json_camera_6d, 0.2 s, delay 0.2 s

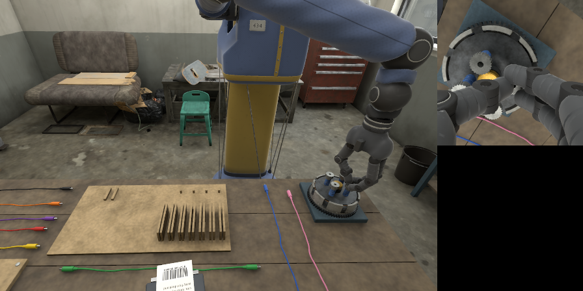R 391 102 665, 0 83 56, 48 49 -72, 0, tips 0 -8 172, 15 3 175, -15 16 178. Base. Camera 579, 1 -82 -57
{"arm": {"position": [0.391, 0.102, 0.665], "rotation": [0.875, -0.271, 0.401, 0.484, 0.494, -0.722], "gripper": 0.000, "thumb": [0.000, -0.008, 0.172], "index": [0.015, 0.003, 0.175], "middle": [-0.015, 0.016, 0.178]}, "base": [0.000, 0.000, 0.000]}

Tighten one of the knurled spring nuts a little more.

{"arm": {"position": [0.388, 0.102, 0.663], "rotation": [0.877, -0.265, 0.401, 0.481, 0.497, -0.722], "gripper": 0.014, "thumb": [0.000, -0.022, 0.176], "index": [0.015, 0.021, 0.177], "middle": [-0.015, 0.021, 0.178]}, "base": [0.000, 0.000, 0.000]}
